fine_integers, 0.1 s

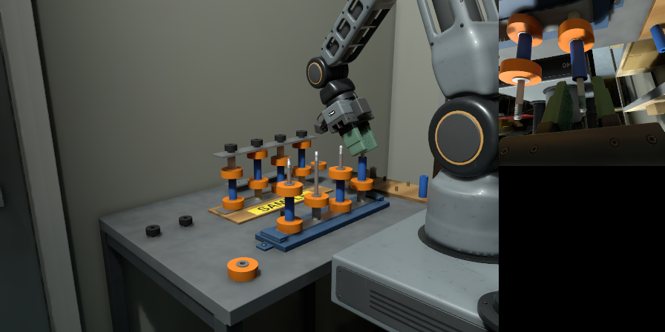R 334 -99 1000, -54 0 -84, 0 -100 0, 27. Base. Camera -170 634 1182, 75 -62 -25, -64 -77 -3
33373,-9903,99988,-30134,38,8762,2737,0,0,0

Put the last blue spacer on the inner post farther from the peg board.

33463,-9939,104882,-30133,47,8765,2737,8,0,-5
